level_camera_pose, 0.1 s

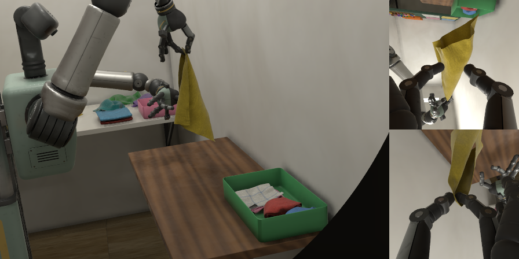R -53 223 1743, 29 89 35, -93 17 33, 0, tips 0 -8 146, 23 78 145, 0 8 148, -23 78 145. L -106 450 1905, 35 14 -93, 93 0 36, 31, tips 0 25 145, 23 -102 129, 0 -23 147, -23 -102 129. Base. Camera 686, -3 27 96, 100 9 0
R487556686529589535407517533000t500500500i500500500m500500500r500500500 L474613726535514407593500536031t500500500i500500500m500500500r500500500 B500500500

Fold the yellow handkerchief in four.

R487556685530590533411514544000t500512494m500483492 L474613725537512408593499537031i500499499m500501500r500500501
